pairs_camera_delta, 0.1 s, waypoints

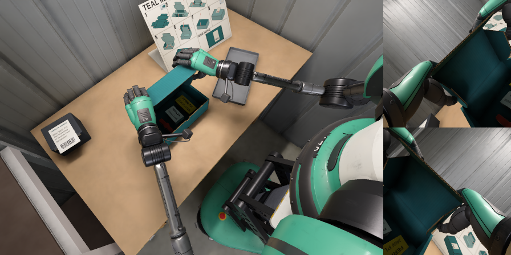R -31 -210 687, -64 -2 77, -68 -44 -58, 61, tips 15 9 124, 20 86 125, 4 85 125, -12 85 122, -27 87 109. L -165 -83 629, -35 -28 89, 17 92 35, 63, tips 15 -7 125, 20 -85 125, 4 -84 125, -12 -85 122, -27 -87 109. Base. Camera 1504, -1 -43 -90

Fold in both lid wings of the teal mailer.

R: position x=+8 y=+14 z=+6 rotation rx=+6.9 ry=-5.9 rz=+3.3 grip=-2 thumb thumb_x=+1 thumb_y=+2 thumb_z=+0 index index_x=+0 index_y=-1 index_z=+0 middle middle_x=+0 middle_y=+1 middle_z=+0 ring ring_x=+0 ring_y=+1 ring_z=+0 little little_x=+0 little_y=+0 little_z=+0 | L: position x=+10 y=+13 z=+9 rotation rx=+6.3 ry=-6.5 rz=+3.0 grip=-9 thumb thumb_x=+0 thumb_y=-8 thumb_z=-1 index index_x=+1 index_y=+5 index_z=+0 middle middle_x=+0 middle_y=+2 middle_z=-1 ring ring_x=+0 ring_y=+6 ring_z=+0 little little_x=+0 little_y=+6 little_z=+0 | base forward=+0 left=+0 turn_left=+0.0
